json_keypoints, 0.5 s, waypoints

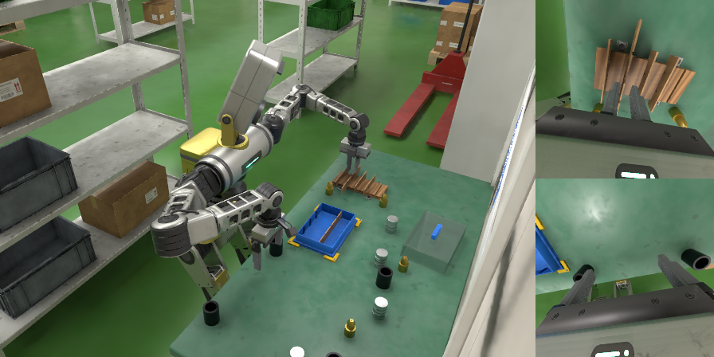R 291 -200 146, 0 0 -100, 0 -100 0, 110. L 304 455 77, 0 0 -100, 100 -1 0, 19. Base. Camera 758 -1018 1059, -41 71 -57, 86 51 1
{"right": {"points": [291.0, -200.6, 265.6, 291.1, -135.2, 145.8, 291.1, -265.2, 145.4]}, "left": {"points": [304.1, 454.8, 197.1, 323.7, 454.7, 77.1, 284.5, 455.0, 77.1]}, "base": [0.0, 0.0, 0.000]}

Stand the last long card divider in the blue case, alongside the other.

{"right": {"points": [291.2, -201.1, 262.2, 291.6, -135.8, 142.4, 291.4, -265.8, 142.1]}, "left": {"points": [303.5, 457.4, 184.4, 323.3, 457.8, 64.4, 284.1, 458.1, 64.4]}, "base": [-0.1, 0.0, 0.000]}
